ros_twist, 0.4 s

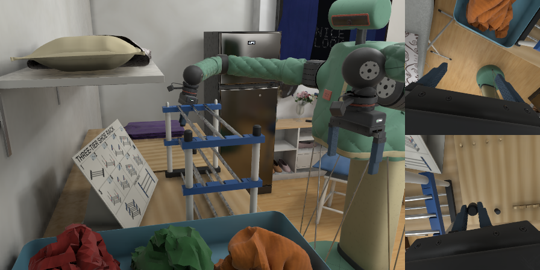R 750 -241 209, 25 2 -97, 6 -100 0, 23. L 529 563 305, 0 0 -100, 13 -99 0, 110. Base. Camera 1060 1151 590, -27 -92 -30, -96 28 -1

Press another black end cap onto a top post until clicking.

right_twist: {linear: {x: 0.089, y: 0.093, z: 0.183}, angular: {x: -0.01, y: 0.00, z: -0.25}}
right_gripper: {position: 0.000}
left_twist: {linear: {x: 0.000, y: 0.000, z: 0.000}, angular: {x: 0.00, y: 0.00, z: 0.00}}
left_gripper: {position: 0.110}
cmd_vel: {linear: {x: 0.000, y: 0.000}, angular: {z: 0.000}}
